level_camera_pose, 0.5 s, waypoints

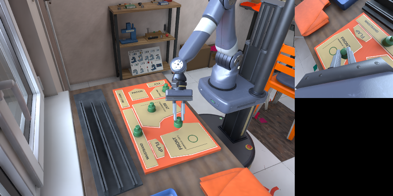R 132 609 655, -1 76 -65, -100 1 1, 21. Base. Camera 1450, 0 61 79, 100 0 0
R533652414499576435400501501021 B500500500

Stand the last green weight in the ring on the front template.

R550660405511572431402499483000
